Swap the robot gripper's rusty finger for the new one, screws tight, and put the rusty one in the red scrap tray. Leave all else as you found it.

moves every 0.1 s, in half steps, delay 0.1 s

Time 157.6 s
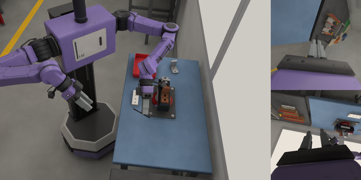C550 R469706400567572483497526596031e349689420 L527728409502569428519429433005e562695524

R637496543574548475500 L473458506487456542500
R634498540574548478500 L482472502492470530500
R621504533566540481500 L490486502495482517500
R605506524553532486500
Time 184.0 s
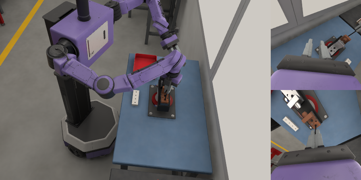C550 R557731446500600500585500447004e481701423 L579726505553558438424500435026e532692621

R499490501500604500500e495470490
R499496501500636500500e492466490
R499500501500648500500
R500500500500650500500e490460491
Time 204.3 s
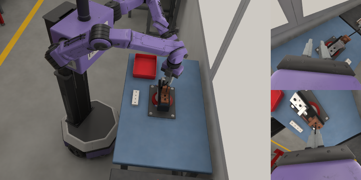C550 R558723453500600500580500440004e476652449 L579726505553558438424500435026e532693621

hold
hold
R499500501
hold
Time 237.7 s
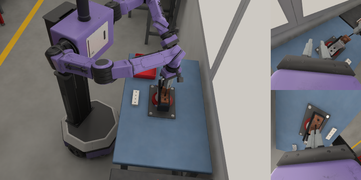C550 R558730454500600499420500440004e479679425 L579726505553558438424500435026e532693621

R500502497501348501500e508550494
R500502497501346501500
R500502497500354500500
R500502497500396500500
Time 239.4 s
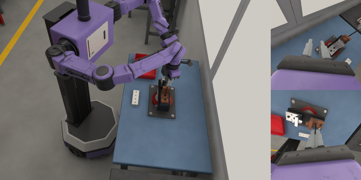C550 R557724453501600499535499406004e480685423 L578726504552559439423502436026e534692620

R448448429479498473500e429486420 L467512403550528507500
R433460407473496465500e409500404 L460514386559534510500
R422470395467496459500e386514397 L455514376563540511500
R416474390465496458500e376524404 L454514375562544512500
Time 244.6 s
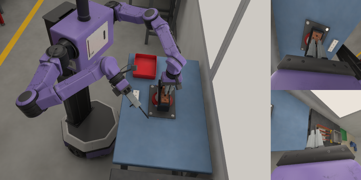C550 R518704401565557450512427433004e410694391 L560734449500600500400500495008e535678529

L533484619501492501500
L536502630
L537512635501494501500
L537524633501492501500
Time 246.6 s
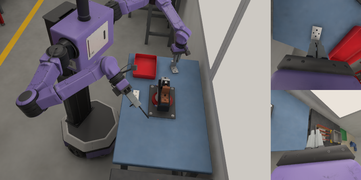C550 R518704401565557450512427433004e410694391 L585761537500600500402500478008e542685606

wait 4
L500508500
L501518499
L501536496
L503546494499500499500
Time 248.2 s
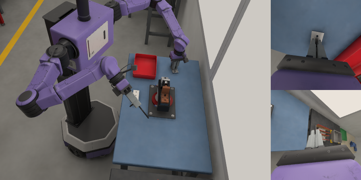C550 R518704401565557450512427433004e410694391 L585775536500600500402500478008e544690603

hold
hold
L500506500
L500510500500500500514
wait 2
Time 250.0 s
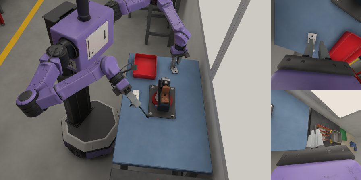C550 R518704401565557450512427433004e410694391 L582756526501600500402501482022e544683601

L464440381500514500500
L463442380500516500500e515476409
L461442382500516500500
L460442380499516501500
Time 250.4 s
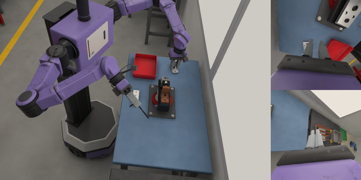C550 R518704401565557450512427433004e410694391 L576746506500600500400500491022e548677586

L461444379499516501500
L460448377497516500500
L461458376499516499500
L460466375499516499500
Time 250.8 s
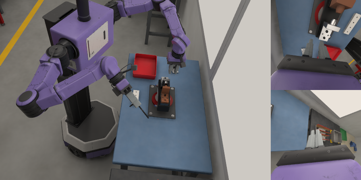C550 R518704401565557450512427433004e410694391 L569737486500600500400500500022e548673568

L459478372500516500500
L460488375499516499500
L463498386499514499500
L470506405499512499500
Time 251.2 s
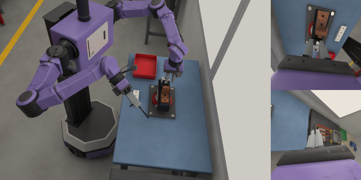C550 R518704401565557450512427433004e410694391 L563733467500600500400500508022e543673548

L480510433
L488512460497506500500
L496510480
hold
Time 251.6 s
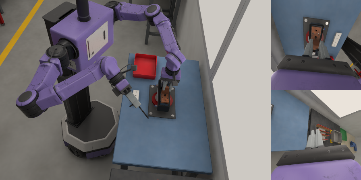C550 R518704401565557450512427433004e410694391 L559734453500600500401500514022e538676534

hold
hold
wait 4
L500512500
L500526500
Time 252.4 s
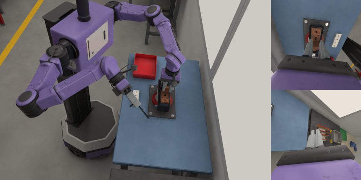C550 R518704401565557450512427433004e410694391 L559735452500600499401500515022e538676534

L500546500503500500500
L500560500
L500562500
L500554500
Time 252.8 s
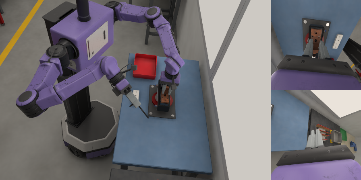C550 R518704401565557450512427433004e410694391 L559741452500600500401500515022e538679533

L501538501
L500526500
hold
L500506500
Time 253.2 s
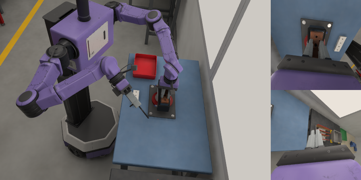C550 R518704401565557450512427433004e410694391 L559749452500600501401500515022e539683533

hold
L500502500500500500478
hold
hold
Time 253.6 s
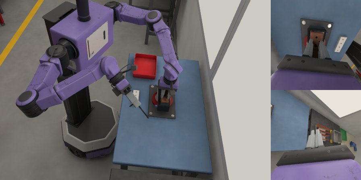C550 R518704401565557450512427433004e410694391 L559749452500600500401500515021e539683533

hold
hold
hold
L501498501500478500500
L503496500500462500500
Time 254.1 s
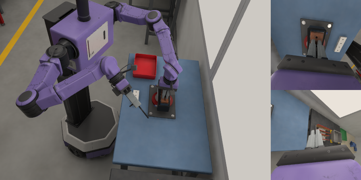C550 R518704401565557450512427433004e410694391 L559749452500600500401500515009e539683533

L503490500500462500500
L501482501
L501466501
L501448501
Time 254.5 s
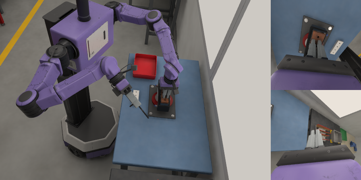C550 R518704401565557450512427433004e410694391 L559748452500600500400500496009e539683533

L500424500
L500408503
L502406513
L509420529500498500500
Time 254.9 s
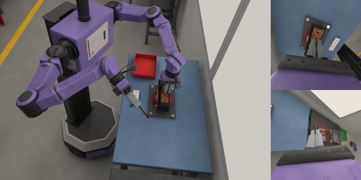C550 R518704401565557450512427433004e410694391 L559735452500600500400500496009e538678533

L517448553500496500500
L527478578501494501500
L533508600501494501500
L539528616501494501500
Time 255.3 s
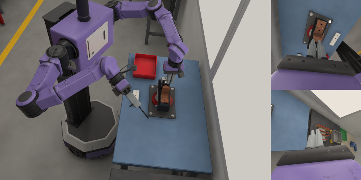C550 R518704401565557450512427433004e410694391 L562727461500600500400500494009e540671541

L540540623500492500500
L540546625501492501500
L540550625501492501500
L540554623501492501500
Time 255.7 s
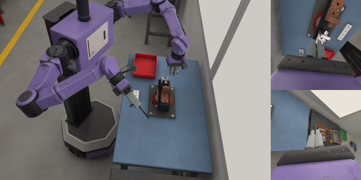C550 R518704401565557450512427433004e410694391 L569733482500600500401500489009e546672560

L540554623501492501500
L540554623501492501500
L540554623501492499500
L539554621501492499500
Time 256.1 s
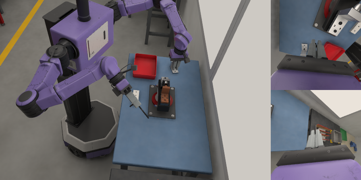C550 R518704401565557450512427433004e410694391 L576742503500600500401500485009e548675579

L537556620501492499500
L537554614501492501500
L533554600
L527552584501494501500
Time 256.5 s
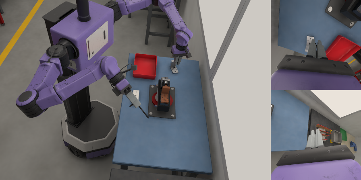C550 R518704401565557450512427433004e410694391 L583752523500600500402500480009e546680594

L519544557
L512532535
L505518515
hold
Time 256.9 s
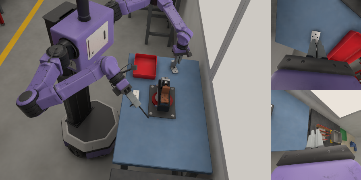C550 R518704401565557450512427433004e410694391 L586759532500600501402500478009e544683601

hold
hold
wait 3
L500510497499500499500
L501520493
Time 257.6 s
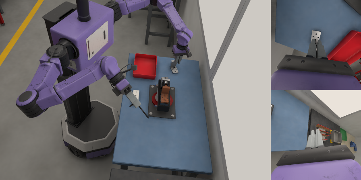C550 R518704401565557450512427433004e410694391 L586759533500600501402500478009e544684602

L502538489
L503550484
L503556484
L503554484
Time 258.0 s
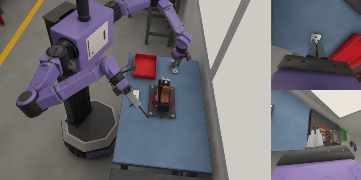C550 R518704401565557450512427433004e410694391 L586766531500600500402500478009e545686600

L502544491497500500500
L501534496
L501524499
L500516500
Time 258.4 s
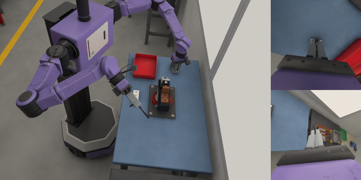C550 R518704401565557450512427433004e410694391 L587773529500600499402500478009e547689597

L500508500
hold
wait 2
L500506500
L500510500500500500513
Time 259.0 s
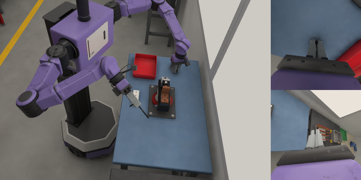C550 R518704401565557450512427433004e410694391 L587775529500600499402500478009e547690597

hold
hold
hold
hold
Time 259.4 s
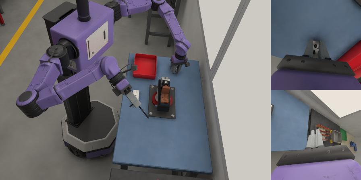C550 R518704401565557450512427433004e410694391 L587776529500600499402500478022e547690596

L500494500
L500486500
L499470499
L497452494499500499540
L492434479494502500500
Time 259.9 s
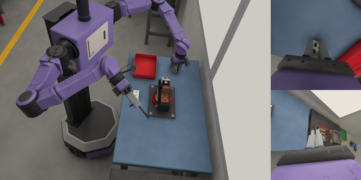C550 R518704401565557450512427433004e410694391 L587774529500600499402500478022e547689597

L485422463489504501500
L476418438480508501500
L467420417472510501500
L461426400466512502500
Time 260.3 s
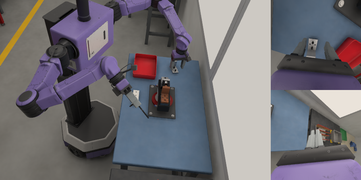C550 R518704401565557450512427433004e410694391 L585762523500600493402499480062e546685598

L459428390462512501500
L457430386460512499500
L456430385460512499500e509510481
L454430383460512499500e509510481
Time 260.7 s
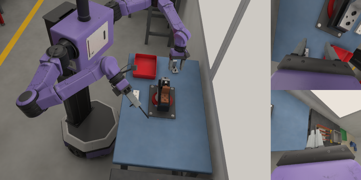C550 R518704401565557450512427433004e410694391 L578750506499596473401495488062e546684597

L454432383459512498500
L454434381459512495500
L454440381459512495500
L453450379459512495500
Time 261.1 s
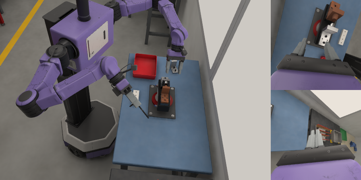C550 R518704401565557450512427433004e410694391 L571739489497589455400495495062e548685593

L454464381457510497500
L458480392460508496500
L464494408466508496500
L474502436474506496500
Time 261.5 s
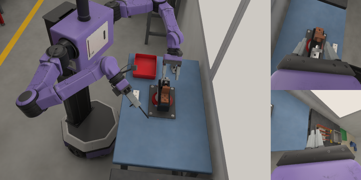C550 R518704401565557450512427433004e410694391 L563731466496575434400497503062e550688585

L485508460484504497500
L493506481
L497504492496500499500
hold
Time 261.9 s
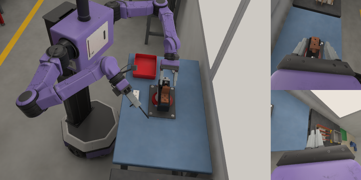C550 R518704401565557450512427433004e410694391 L559732457495567426400500506062e551691581

hold
hold
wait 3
L501506501
L501516501
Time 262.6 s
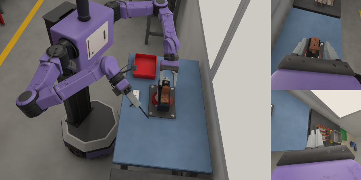C550 R518704401565557450512427433004e410694391 L559732457495566425400500506062e551691581

L500530500
L499542501500502500500
L499544501
L499542501
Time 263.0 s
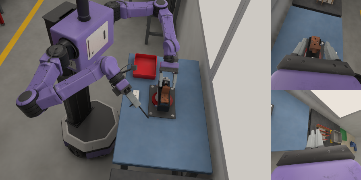C550 R518704401565557450512427433004e410694391 L559736457495566425400500507062e551693581

L500532500
L500520500
L500510500
hold
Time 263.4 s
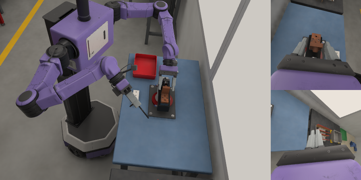C550 R518704401565557450512427433004e410694391 L559742457495566425400500507062e551696581

hold
L500500500500500500460
L500500500500500500460
L500500500500500500460
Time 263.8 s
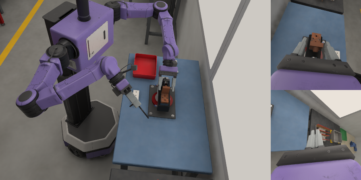C550 R518704401565557450512427433004e410694391 L559743457495566425400500507054e551696581

L500500500501500501490
L500500500501500501490
L500500500500500500490
L500500500500500500500
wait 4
L500494500
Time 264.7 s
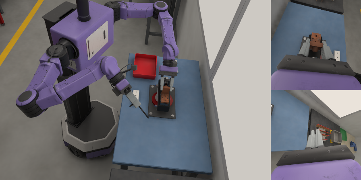C550 R518704401565557450512427433004e410694391 L559743457495566425400500507040e551696581

L500486500
L500466500
L499444501
L498424509
L494414519500502500500
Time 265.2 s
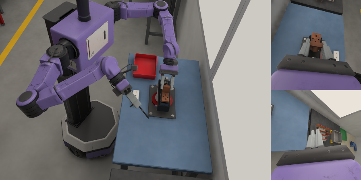C550 R518704401565557450512427433004e410694391 L559739457495567426400500507040e551694581

L488420537500504500500
L482434559500508500500
L473460589500512500500
L466480612500514500500
